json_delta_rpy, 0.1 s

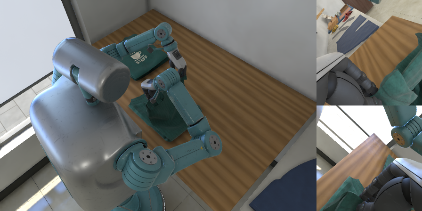R 325 79 1009, 0 0 -100, -8 100 0, 1, tips 15 32 125, 21 48 125, 5 49 126. L 508 100 1008, 0 0 -100, -8 100 0, 1, tips 15 -32 125, 21 -47 125, 6 -48 126. Base. Camera -45 -509 1888, 34 49 -80, 77 -63 -6

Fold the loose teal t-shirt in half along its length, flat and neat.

{"right": {"position": {"x": -0.5, "y": 6.6, "z": -5.2}, "grip": 0.00}, "left": {"position": {"x": -0.4, "y": 6.0, "z": -5.6}, "grip": 0.00}}
